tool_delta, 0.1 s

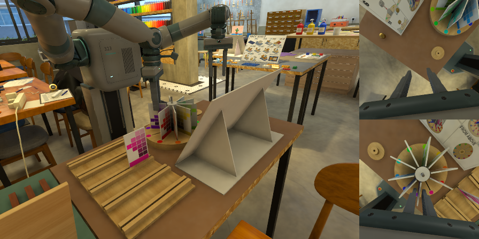R -109 304 779, 0 100 -1, -15 -1 -99, 18. L 173 241 1019, 0 100 0, -100 0 0, 52. Base. Camera 431, -2 43 90, 100 6 0

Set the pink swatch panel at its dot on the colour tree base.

R500500499500500500500 L500500500500500500500 B500500500
